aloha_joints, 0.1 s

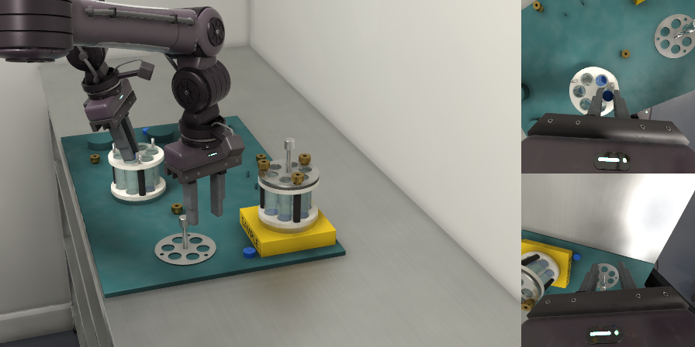R joints 123 60 -133 107 -72 11 23, 450 -334 132, -1 0 -100, -94 -34 1, 35. L joints 107 6 -110 114 -69 -9 -14, 390 -34 115, 28 -4 -96, -51 -86 -11, 19. Torso joints 822. Base. Camera 173 -1420 748, 29 85 -44, 95 -32 0
[1.861, 0.098, -1.927, 1.993, -1.204, -0.152, -0.249, 0.17, 2.145, 1.052, -2.326, 1.870, -1.262, 0.192, 0.394, 0.32, 0.822, 0.000, 0.000, 0.000]

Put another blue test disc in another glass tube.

[1.843, 0.163, -1.925, 2.011, -1.155, -0.154, -0.290, 0.10, 2.145, 1.049, -2.325, 1.870, -1.262, 0.192, 0.396, 0.32, 0.822, 0.000, 0.000, 0.000]
